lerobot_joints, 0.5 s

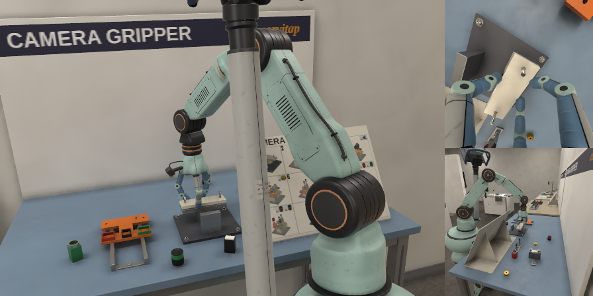R joints -25 25 98 -4 50 28, 435 213 74, -4 0 -100, 100 -1 -4, 47, tips 0 -41 147, 22 16 145, -22 16 145. Torso joints 242. Base. Camera -625 420 574, 92 -26 -30, -29 -96 -4
{"j1.pos": -25.0, "j2.pos": 24.9, "j3.pos": 98.1, "j4.pos": -4.0, "j5.pos": 50.5, "j6.pos": 28.2, "grip.pos": 33, "thumb_x.pos": 0.0, "thumb_y.pos": -40.7, "thumb_z.pos": 146.8, "index_x.pos": 22.1, "index_y.pos": 15.6, "index_z.pos": 145.0, "middle_x.pos": -22.1, "middle_y.pos": 16.1, "middle_z.pos": 144.8, "t1.pos": 241.6, "forward.pos": 0.0, "left.pos": 0.0, "turn_left.pos": 0.0}

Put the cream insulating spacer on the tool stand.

{"j1.pos": -26.1, "j2.pos": 23.4, "j3.pos": 96.4, "j4.pos": -4.0, "j5.pos": 53.7, "j6.pos": 29.1, "grip.pos": 91, "thumb_x.pos": 0.0, "thumb_y.pos": -78.1, "thumb_z.pos": 146.4, "index_x.pos": 65.4, "index_y.pos": 38.0, "index_z.pos": 146.2, "middle_x.pos": -65.7, "middle_y.pos": 38.0, "middle_z.pos": 146.1, "t1.pos": 241.6, "forward.pos": -0.1, "left.pos": 0.1, "turn_left.pos": 0.0}
